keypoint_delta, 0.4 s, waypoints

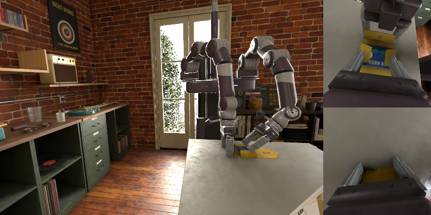R 302 339 744, 0 100 0, 16 0 99, 87. L 393 313 726, -73 67 11, 15 1 99, 72. Base. Camera 1211, -1 16 99, 100 4 0

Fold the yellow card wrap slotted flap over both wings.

R504493498500499504499500495 L499504502502502499503502499 B500500500
